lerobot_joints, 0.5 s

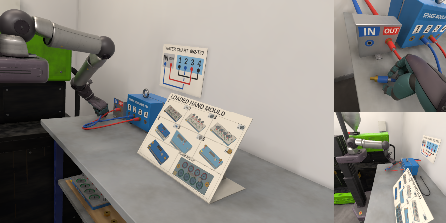R joints -4 98 53 84 45 -74 -19, 539 294 21, 24 26 -94, 73 -68 0, 12, tips 15 28 124, 15 66 125, 7 44 74, -10 40 66, -21 39 59. Torso joints 903. Base. Camera -128 -1103 464, 62 74 -24, 78 -62 11
{"j1.pos": -4.4, "j2.pos": 97.6, "j3.pos": 53.4, "j4.pos": 83.6, "j5.pos": 44.9, "j6.pos": -74.3, "j7.pos": -18.8, "grip.pos": 12, "thumb_x.pos": 15.2, "thumb_y.pos": 27.8, "thumb_z.pos": 124.2, "index_x.pos": 15.3, "index_y.pos": 65.9, "index_z.pos": 125.3, "middle_x.pos": 6.6, "middle_y.pos": 43.5, "middle_z.pos": 74.4, "ring_x.pos": -9.8, "ring_y.pos": 39.9, "ring_z.pos": 65.9, "little_x.pos": -21.4, "little_y.pos": 39.1, "little_z.pos": 59.5, "t1.pos": 903.1, "forward.pos": 0.0, "left.pos": 0.0, "turn_left.pos": 0.0}

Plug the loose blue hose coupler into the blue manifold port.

{"j1.pos": -3.5, "j2.pos": 97.0, "j3.pos": 53.2, "j4.pos": 85.2, "j5.pos": 44.7, "j6.pos": -74.5, "j7.pos": -18.3, "grip.pos": 0, "thumb_x.pos": 15.3, "thumb_y.pos": 34.6, "thumb_z.pos": 124.2, "index_x.pos": 16.4, "index_y.pos": 57.1, "index_z.pos": 125.0, "middle_x.pos": 6.4, "middle_y.pos": 44.0, "middle_z.pos": 75.1, "ring_x.pos": -9.8, "ring_y.pos": 39.9, "ring_z.pos": 65.9, "little_x.pos": -21.1, "little_y.pos": 39.1, "little_z.pos": 59.6, "t1.pos": 903.1, "forward.pos": -0.1, "left.pos": -0.1, "turn_left.pos": 0.0}
